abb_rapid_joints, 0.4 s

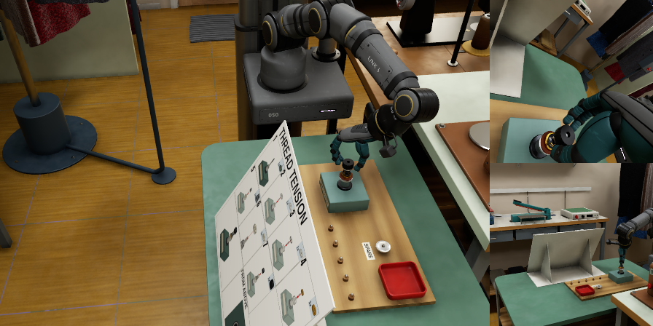R joints -16 52 1 52 -20 108 148, 512 69 120, 0 0 -100, -67 -74 0, 30, tips 13 18 104, 20 60 105, 5 61 105. Torso joints 491. Base. Camera 1277 -230 840, -74 7 -67, 11 99 -2
MoveAbsJ [-16.2,51.6,1.2,51.9,-19.8,108.2,148.4], vmax, fine, tool0;
g_MoveTo 29.7;
Set_thumb [12.9,18.3,104.3];
Set_index [19.6,60.2,104.9];
Set_middle [5.1,60.9,105.4];
Set_torso [491.3];
Set_base [0.0,0.0,0.0];

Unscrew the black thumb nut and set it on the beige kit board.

MoveAbsJ [-15.7,52.7,1.0,50.1,-18.3,109.7,149.9], vmax, fine, tool0;
g_MoveTo 29.4;
Set_thumb [13.0,18.4,104.3];
Set_index [19.6,60.3,104.9];
Set_middle [5.3,60.2,105.3];
Set_base [-0.1,0.0,0.0];
